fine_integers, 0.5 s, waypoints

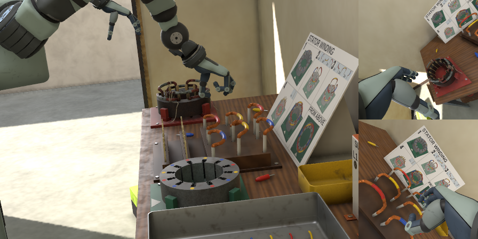R 526 -231 171, 0 1 -100, 97 -25 0, 21, tips 14 16 91, 14 61 92, 5 37 63, -9 34 56. L 425 234 297, 1 0 -100, -100 0 -1, 81, tips 13 10 103, 18 -89 104, 3 -89 105, -11 -90 102. Base. Camera -48 -1507 574, 32 89 -31, 92 -37 -10
52609,-23089,17056,-24787,-19139,-118,2052,1380,1600,9080,1383,6123,9174,482,3700,6276,-865,3379,5593,42473,23378,29695,-22161,22168,-78,8060,1262,1028,10332,1774,-8899,10427,335,-8948,10526,-1055,-9013,10209,0,0,0

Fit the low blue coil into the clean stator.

51776,-27874,11872,-25437,-18200,-131,1393,1394,2172,9088,1383,5623,9174,476,3668,6293,-862,3377,5640,42482,23243,29741,-22152,22168,-66,8060,1261,1028,10332,1774,-8899,10427,335,-8948,10526,-1055,-9013,10209,-1,1,2
